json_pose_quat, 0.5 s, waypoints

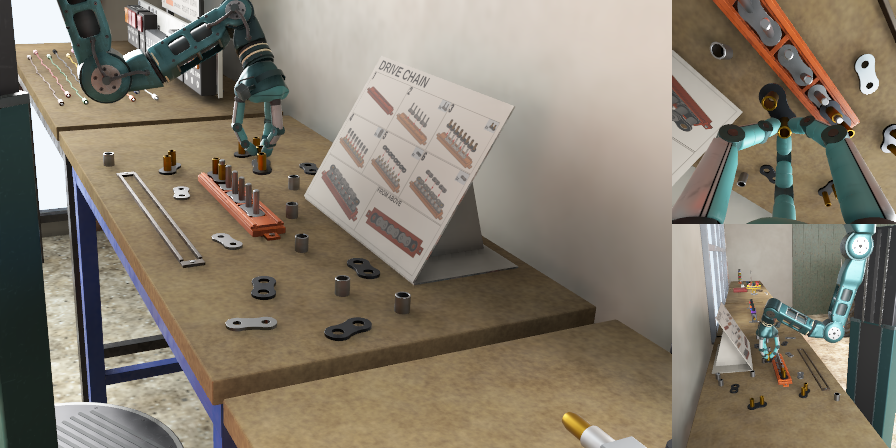R 321 -268 95, -2 -2 -100, 20 98 -3, 9, tips 0 -14 153, 12 7 153, -10 6 152. Base. Camera -909 -1297 551, 77 53 -35, 58 -81 4
{"arm": {"position": [0.321, -0.268, 0.095], "rotation": [0.009, -0.099, -0.995, 0.012], "gripper": 0.009, "thumb": [0.000, -0.014, 0.153], "index": [0.012, 0.007, 0.153], "middle": [-0.010, 0.006, 0.152]}, "base": [0.000, 0.000, 0.000]}

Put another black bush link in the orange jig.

{"arm": {"position": [0.208, -0.353, 0.105], "rotation": [0.029, 0.030, -0.999, 0.029], "gripper": 0.000, "thumb": [0.001, 0.005, 0.143], "index": [-0.010, -0.008, 0.138], "middle": [0.010, -0.005, 0.139]}}
